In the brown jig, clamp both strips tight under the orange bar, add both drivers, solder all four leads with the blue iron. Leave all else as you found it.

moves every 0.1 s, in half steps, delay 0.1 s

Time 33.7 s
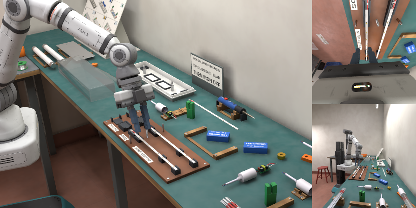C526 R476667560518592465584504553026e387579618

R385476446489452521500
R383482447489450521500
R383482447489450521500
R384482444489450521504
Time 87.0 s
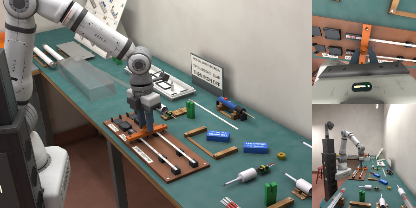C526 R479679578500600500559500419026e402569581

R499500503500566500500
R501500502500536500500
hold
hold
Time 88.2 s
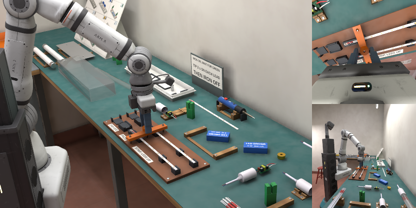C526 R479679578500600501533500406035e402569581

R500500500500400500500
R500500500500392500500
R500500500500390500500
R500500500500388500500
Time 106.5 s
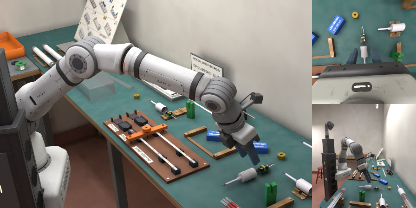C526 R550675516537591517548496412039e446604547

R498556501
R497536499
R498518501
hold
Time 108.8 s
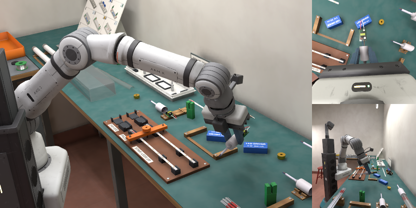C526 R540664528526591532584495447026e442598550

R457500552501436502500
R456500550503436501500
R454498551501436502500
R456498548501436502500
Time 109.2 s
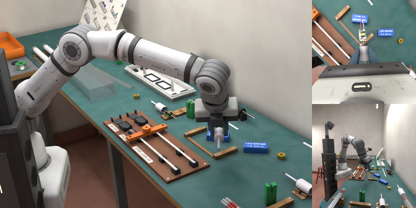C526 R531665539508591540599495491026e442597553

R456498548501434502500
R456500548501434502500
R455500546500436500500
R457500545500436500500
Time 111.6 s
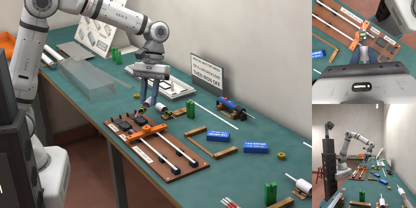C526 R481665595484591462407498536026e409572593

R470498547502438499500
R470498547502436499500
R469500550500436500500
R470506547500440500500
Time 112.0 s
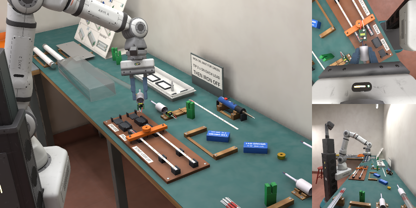C526 R474664605503591460401499489026e398568593

R476532539502450499500
R482556528502464499500
R491560516501482502500
R498546505501494502500
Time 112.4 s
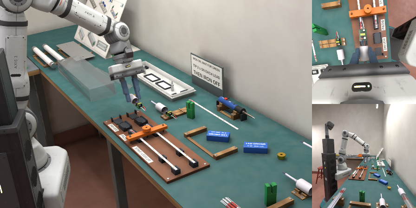C526 R469671613518591464411499454026e392567593

R500524500
hold
R500500500
hold
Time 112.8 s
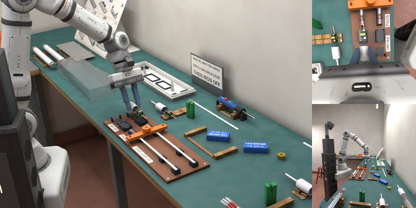C526 R468677614519592464413499451026e394568595

R500500500
R498506501
R499514503501500497500
R499518503
R498518501
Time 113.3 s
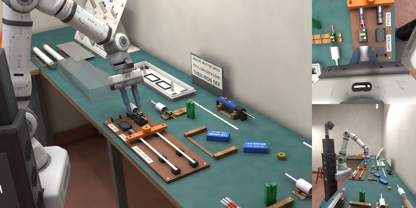C526 R468679614520592465413500452026e395568595

R500518500
R500516500
hold
R500504500500500500500
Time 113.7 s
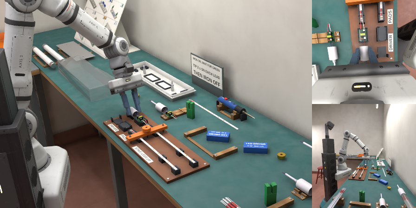C526 R468682614520591465412500452026e397569596

hold
hold
R500502500500500500512
hold
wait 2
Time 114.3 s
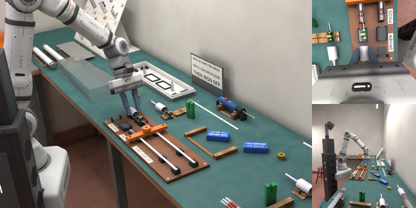C526 R468683614520591465412500452032e397569597

hold
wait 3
R496478508
R494454519
R498430530
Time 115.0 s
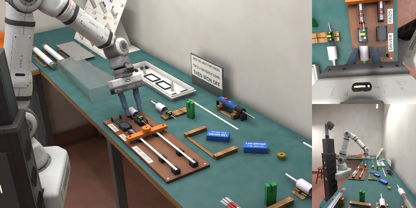C526 R468681615519591464412500452038e396569596

R511422536503500497500
R549442535507500491500
R587474530510500488503
R604498522510500488500
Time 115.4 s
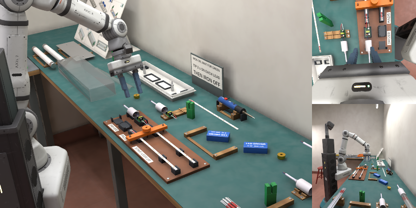C526 R471667622523592467413504452038e392568594

R591504516509500488500
R568504512507500491500
R546506509504500494500
R522502503502500495500
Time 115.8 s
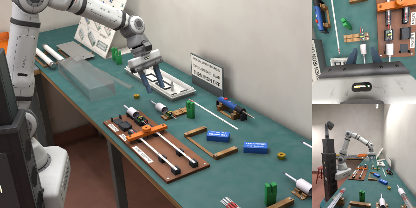C526 R490667626529592473413513452041e402570599

hold
hold
hold
R498528501503500497500
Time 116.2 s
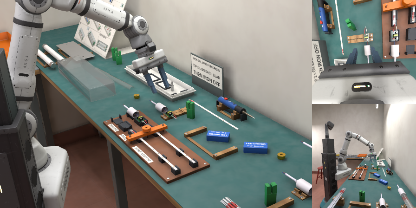C526 R493667626531591474413516453041e404571599

R498556501504498492500
R498574501
R498572501503498497500
R500556500
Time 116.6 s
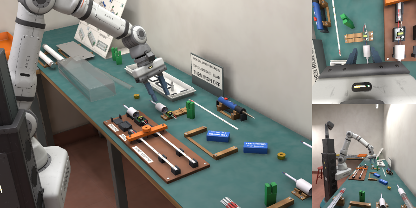C526 R493677626534591476414520452041e406572601

R500536500
R500518500
hold
hold
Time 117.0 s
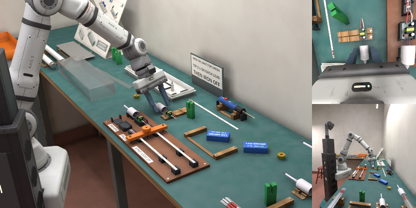C526 R493686627535591477415521452041e410574603

R500498500499500498460
hold
R500500500500500500500
R500500500
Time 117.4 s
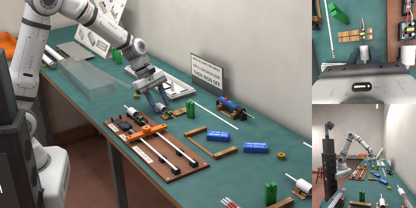C526 R493686626536590477415521452034e410574603

hold
hold
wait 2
R500476500
R497450499
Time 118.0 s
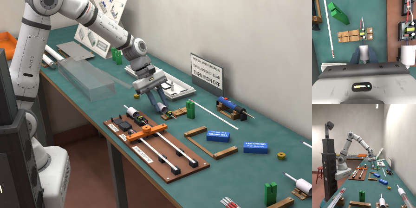C526 R493686626535591477415521452026e410574603

R492422496
R481412490
R451424475499500503500
R420450461
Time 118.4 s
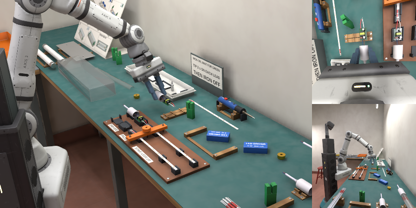C526 R491671625536591477415521452026e402570598

R400476453499500503500
R394492449497502503500
R394504449498502505500
R399514451
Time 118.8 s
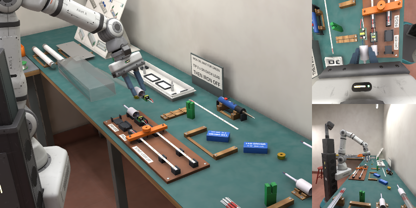C526 R472664616534591476415520452026e383566587

R423536464499500503500
R454558478499500503500
R480558490
R492540496
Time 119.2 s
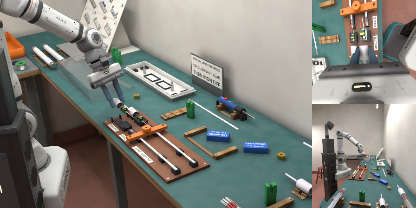C526 R456672608533591475414518452026e372565580

R499520498
hold
R500500500
hold
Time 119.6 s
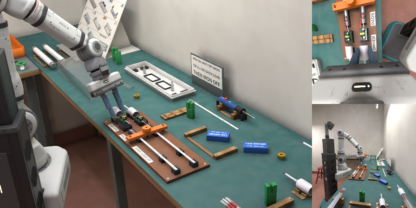C526 R455677607532591475414517452026e375565582

hold
hold
R500508500
R500514500499500503500
R502518499
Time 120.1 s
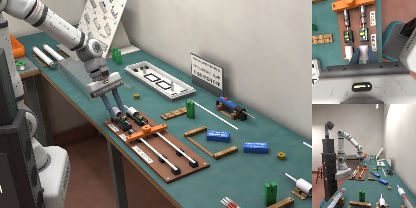C526 R455678608532591475414517452026e376565583

R502516499
R499516498
R498514501
hold
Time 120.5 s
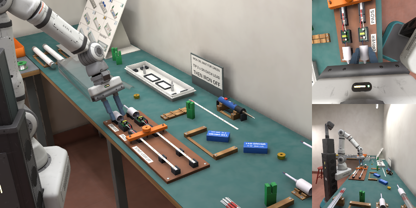C526 R455682607531592475414516452026e379565584

R500504500
hold
hold
R500500500500500500512
hold
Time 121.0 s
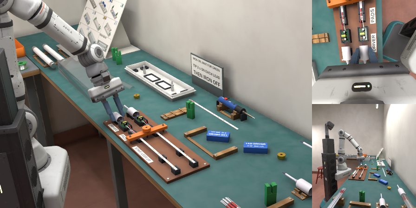C526 R455683607531592475414516452026e379565585

hold
hold
hold
hold
R492476507
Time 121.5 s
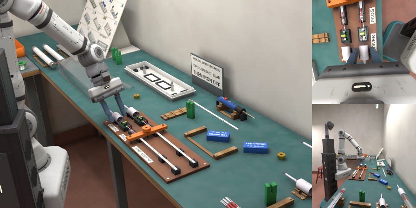C526 R455683607531592475414516452038e379565585

R486448516500502500500
R496422523508508497500
R517414528517516494495
R558440524528530490500
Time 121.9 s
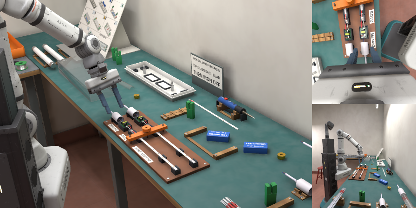C526 R453673610532592476413518454038e373565581

R598476518538540488495
R622498513543546489500
R625500510543548491500
R627500509542548493500
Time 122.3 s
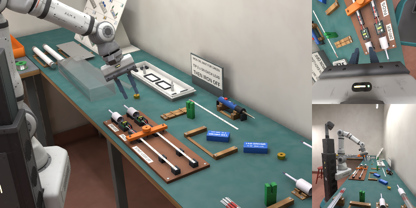C526 R471665615534594491406532485030e378565584

R631502510540548494496
R631502508539550496500
R632500507538552499500
R632500507537552502500
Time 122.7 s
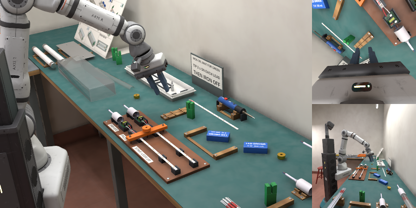C526 R498665617536593507410533529026e397568589

R632502507536552504500
R632502507532552507500
R632502507531552508500
R624504506526550508500
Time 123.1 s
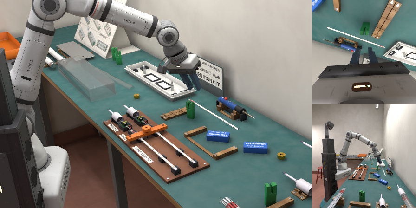C526 R526664619537592517428517567026e420576592

R606508506522544509500
R570522505515528505500
R530534502507512502500
R507524502
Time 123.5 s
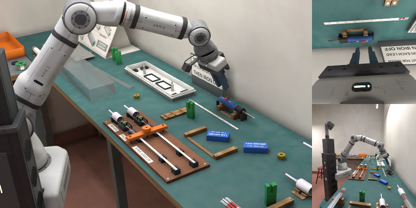C526 R548667620536591520450501587026e438588593

hold
hold
hold
R499520498
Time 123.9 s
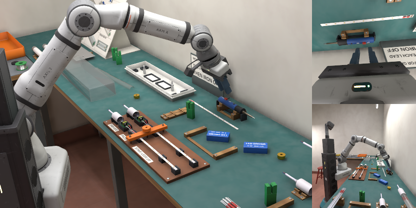C526 R549670620537591521451500587026e439589593

R499538496
R499540496
R499528496
R502514493
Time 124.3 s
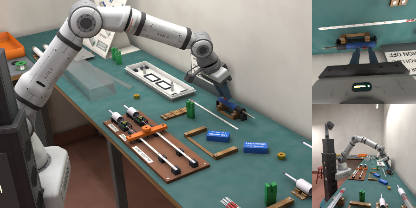C526 R548676619537591520451500587026e441590593

R507506489
R508500487
R507498489
R500496500
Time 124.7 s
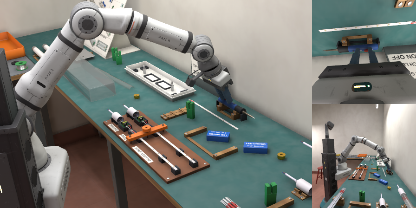C526 R549678617537591521451500587026e442591593

R493490511
R493480511
R498474505
R500480500
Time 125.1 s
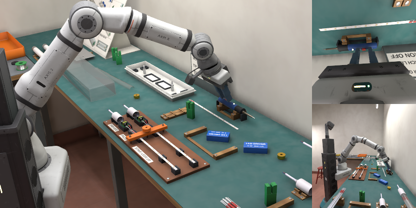C526 R549676618537591520451500587026e441591593

R500492500
hold
hold
R502500499495492498500
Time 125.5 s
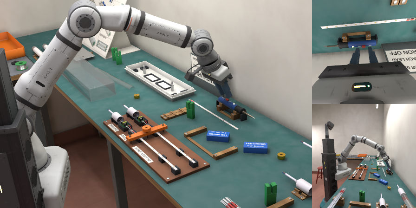C526 R549673618537591520451500587026e440590593

R503500497485480495505
R504498492476466492500
R505498492471456489509
R509496488467452491500
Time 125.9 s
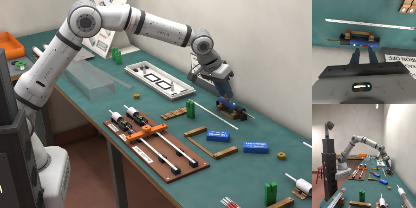C526 R550673617538591516437513576031e440590593

R509496488463450492504
R509498488461448493500
R507498489462448495500
R507500489463448497500
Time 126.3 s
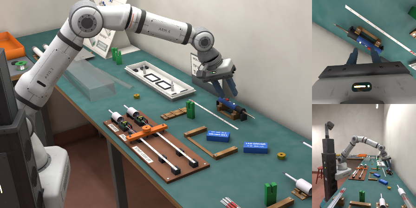C526 R551673615539592505416534541038e441591595

R509500488463448498500
R509502488461448499500
R509502488462450501500
R507502489461450504500
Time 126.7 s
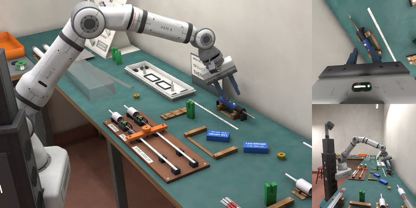C526 R553673613541591495409541496038e442592597

R507506489463452503500
R506520494471460502500
R504536494480472503500
R503544497488486502500
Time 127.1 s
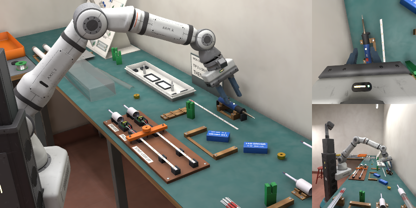C526 R554676611542590486415533458038e443594599

R500538500496496501462
R498520501
hold
R499500498
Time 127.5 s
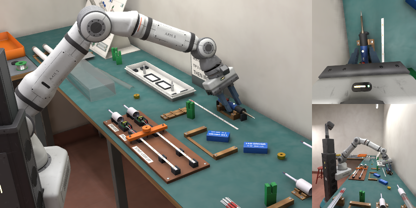C526 R555682610542590485417531454028e446596599

R500500500
hold
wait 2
R500476500
R500448500
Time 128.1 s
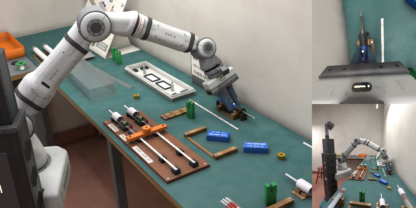C526 R554682610542589485417531454021e446596599

R498416501
R491400499
R461402497508500504500
R428420496513500508500
